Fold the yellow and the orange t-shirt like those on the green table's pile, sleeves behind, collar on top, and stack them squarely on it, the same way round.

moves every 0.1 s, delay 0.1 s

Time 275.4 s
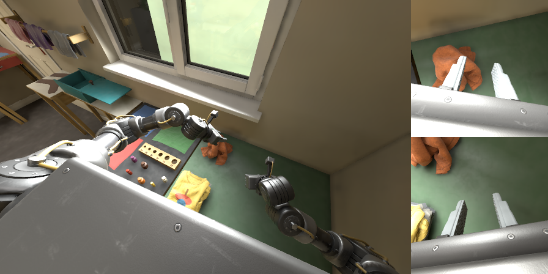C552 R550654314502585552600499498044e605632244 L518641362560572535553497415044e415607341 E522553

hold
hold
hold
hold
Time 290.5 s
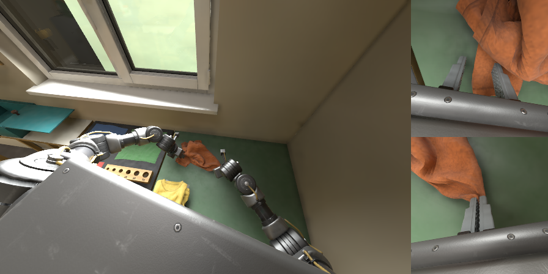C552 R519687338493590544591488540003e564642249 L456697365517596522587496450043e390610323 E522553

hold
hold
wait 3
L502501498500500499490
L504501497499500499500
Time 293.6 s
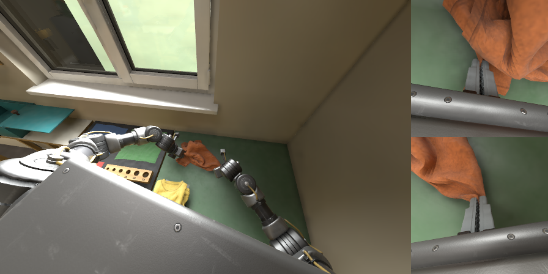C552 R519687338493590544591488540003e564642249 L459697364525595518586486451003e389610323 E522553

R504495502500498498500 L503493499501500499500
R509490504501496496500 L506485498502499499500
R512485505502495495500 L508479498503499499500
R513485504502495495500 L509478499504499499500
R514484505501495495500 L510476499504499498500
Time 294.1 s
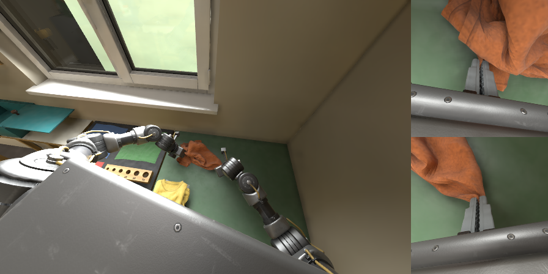C552 R522684339494589544589484544003e566641250 L461692363526594520586487451003e388609323 E522553

R515484505501495494500 L510475498504499498500
R515482506502494494500 L511474498504499498500
R516481507502494493500 L512474498504500498500
R518479507502494493500 L514471499504499497500
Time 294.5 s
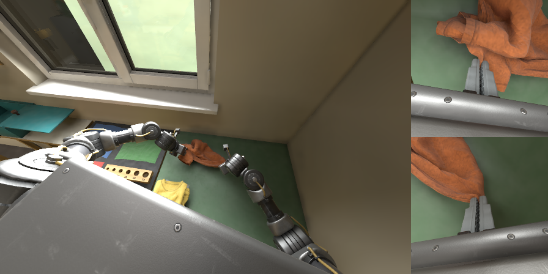C552 R527677341498589546584476549003e568640251 L465683362528593526587487452003e387607324 E522553

R520476508502494493500 L515469498504499497500
R521474508503494492500 L517468498505499497500
R522472509503494492500 L518467498505500496500
R525471509503494491500 L521465499505500495500
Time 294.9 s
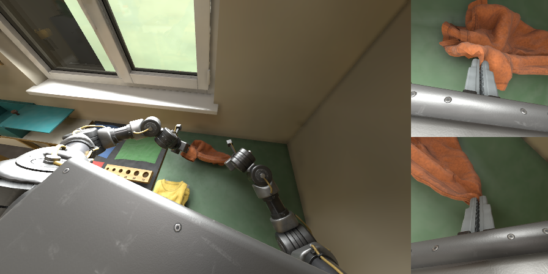C552 R534668345502587549577467555003e569640253 L470671362531590532587487452003e387605326 E522553

R527469510504494491500 L524464499505499494500
R530467510505494490500 L527463500505499493500
R531466510505495490500 L528463502505500493500
R532463511505495490500 L530461503505501492500
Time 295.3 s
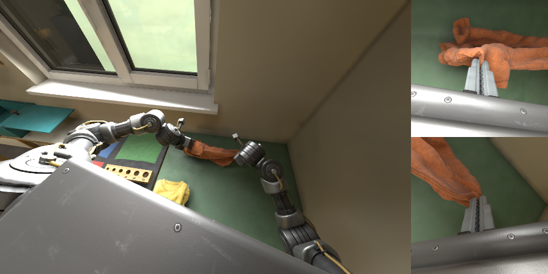C552 R545656348509584554567455559003e572638255 L479657361537585538586484452003e391603330 E522553

R533461512505495490500 L532461504505501491500
R533460512506495490500 L531461505505500490500
R532461512506495490500 L531461505504500490500
R530461513506495490500 L529459506504501490500
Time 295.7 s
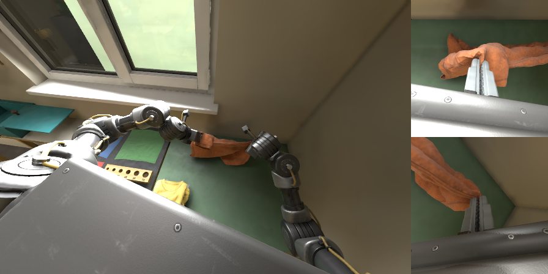C552 R557641353515578561556443560003e574636259 L491642363547577543583477450003e398601336 E522553

R528460514506496491500 L528459507504501490500e515486515
R526460514505496491500 L525459507505500491500e511478518
R524461514505495491500 L522459507504500491500e510476517
R522462515505495492500 L520460508504500492500e511479515
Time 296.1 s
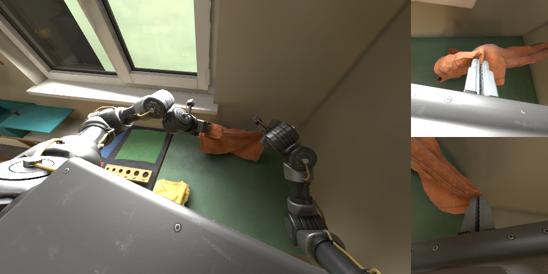C552 R568626358521571567544432558003e576633265 L502626366556568547580470448003e404596343 E522553

R520462515505496493500 L519461508503500492500
R518464515504497493500 L517463508504500493500
R518466514504497493500 L516464509503500493500
R516468514504497493500 L514466509503500494500
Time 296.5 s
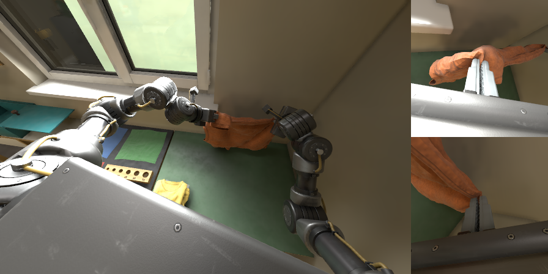C552 R577612364523565573533424556003e576628272 L509611369563559551577464446003e409589348 E522553

R514470514503497494500 L513468509503500494500
R512472513503497495500 L512470509502500495500
R511472512503497495500 L511471509502500495500
R511474511503498495500 L509473509502500495500
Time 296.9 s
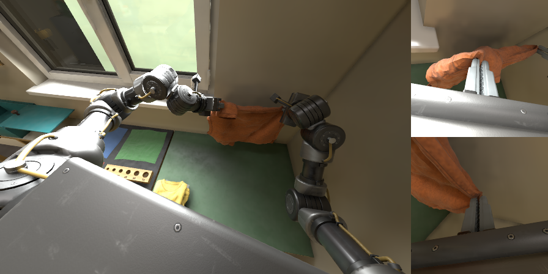C552 R583598370525559577524419554003e577621280 L515597373568552553573460445003e414583352 E522553

R510476511503498496500 L509475508502500495500
R509477511503498496500 L508476508502500496500
R508478510503498496500 L507477507502500496500
R508480509502498497500 L506479507501500496500
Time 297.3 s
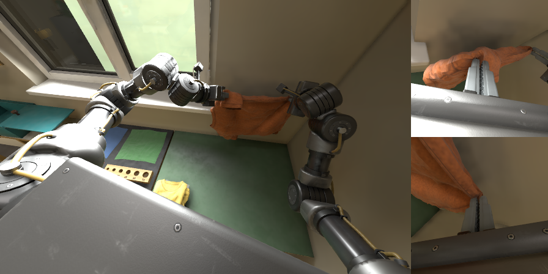C552 R586590374526555580518416552003e579617284 L518588376570547554571458444003e415580353 E522553

R506481508502498497500 L506481506501500497500
R503488506 L504487504
hold
R501499500
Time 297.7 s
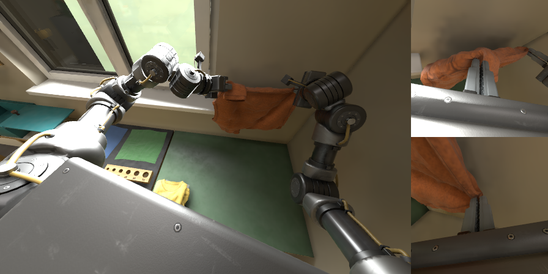C552 R589583378526552581514415550003e580613287 L521581378572543555570456444003e417577355 E522553

R500499499
hold
hold
hold
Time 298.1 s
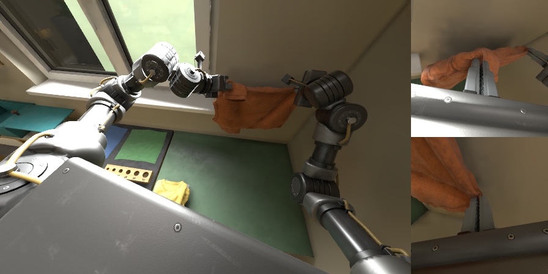C552 R589583378526552581514414550003e580613287 L521581378572543555570456444003e417577355 E522553

hold
hold
hold
hold
hold
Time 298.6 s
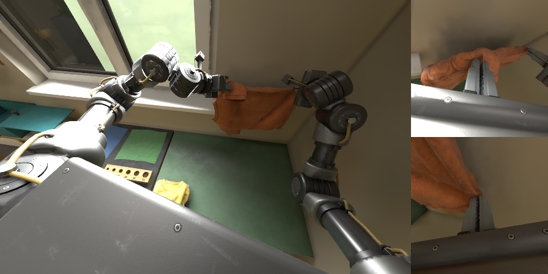C552 R589583378526552581514414550003e580613287 L521581378572543555570456444003e417577355 E522553

L500499500
hold
hold
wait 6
B494500500
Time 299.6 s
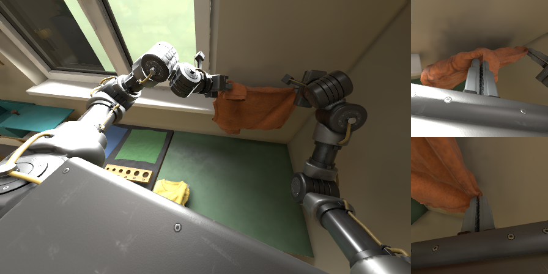C552 R589583378526552581514414550003e580613287 L521581379572543555570456444003e417577355 E522553

B484500500
B472500501
B461500501
B451500501
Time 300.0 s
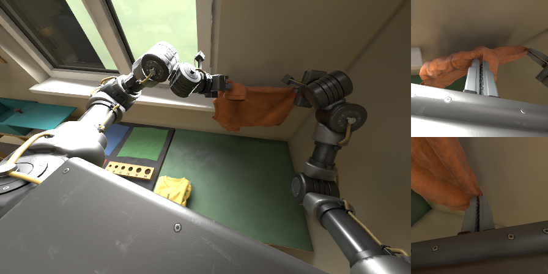C552 R588584377526552581514415550003e580613287 L521582378572544554570456444003e417577355 E522553

B444500501
B438500501
B434500502
B434500502
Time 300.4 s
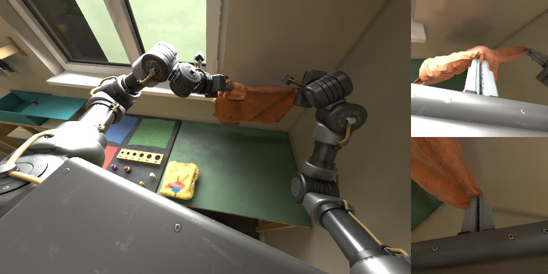C552 R589583378526552581514415550003e581613290 L521581378572543555570456444003e418577358 E522553

B435500502
B437500501
B441500501
B449500501
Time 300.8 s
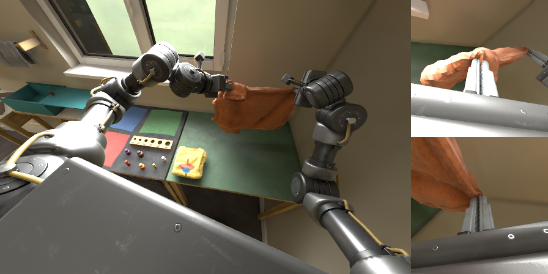C552 R589583378526552582513414550003e582613291 L521581379572543555570456443003e419577358 E522553

B457500501
B468500500
B480500500
B491500500
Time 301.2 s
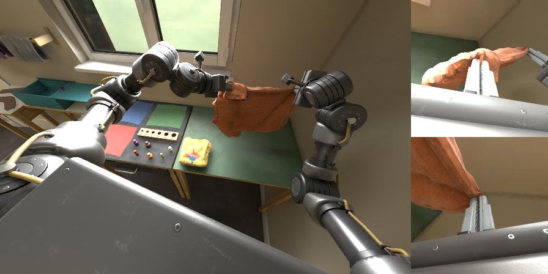C552 R589582378526551582513414550003e581613290 L521580379572543555570456443003e418577357 E522553

hold
hold
hold
hold
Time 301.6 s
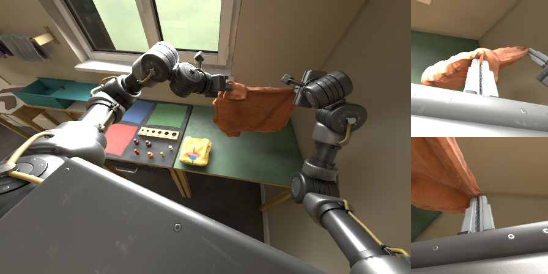C552 R589583378526552581514415550003e580613286 L521581378572543555570456444003e417577354 E522553

hold
hold
hold
hold
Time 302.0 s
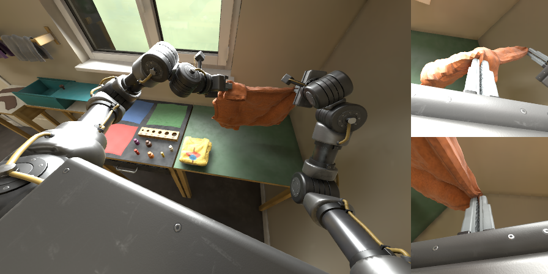C552 R589583378526552582513414550003e580613288 L521581379572543555570456443003e417577355 E522553

hold
hold
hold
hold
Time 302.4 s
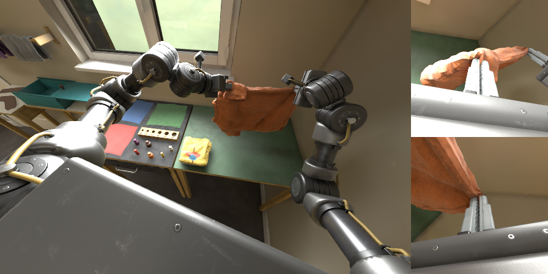C552 R589583378526552581514414550003e580613287 L521581379572543555570456444003e417577355 E522553

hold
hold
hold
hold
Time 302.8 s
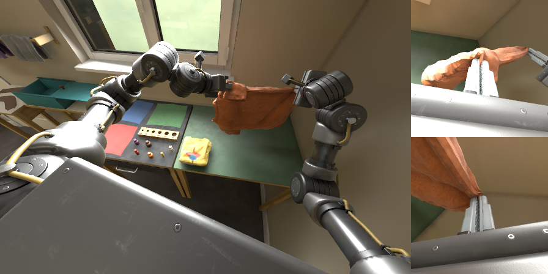C552 R589583378526552581514415550003e580613287 L521581379572543555570456444003e417577355 E522553

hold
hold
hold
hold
